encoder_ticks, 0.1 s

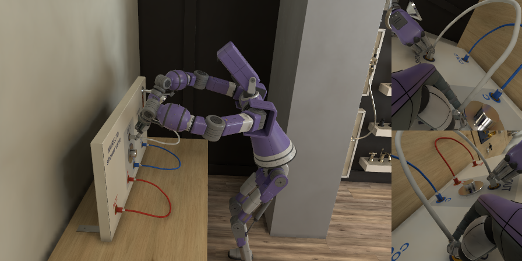R joints 128 4 -94 57 98 -60 -52, 647 84 1157, 56 -21 -80, -1 97 -26, 0, tips 17 38 124, 16 59 124, 7 45 63, -10 43 55. L joints 120 50 -78 56 114 -77 -95, 640 325 1154, 51 8 -86, 0 100 9, 4, tips 15 -33 124, 16 -61 126, 6 -43 74, -10 -40 66. Torso joints 459. Base. Camera 322 1800 1875, 2 -91 -42, -100 -4 3
3510,2094,981,2693,3164,1369,1461,0,17,38,124,16,59,124,7,45,63,-10,43,55,3408,2612,1162,2681,3350,1168,968,4,15,-33,124,16,-61,126,6,-43,74,-10,-40,66,459,0,0,2048

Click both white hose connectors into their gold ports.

3509,2094,980,2688,3163,1369,1459,0,17,55,117,18,44,119,7,45,63,-10,44,55,3409,2609,1162,2677,3349,1168,966,0,15,-38,124,16,-55,126,6,-43,75,-10,-40,66,459,0,0,2048
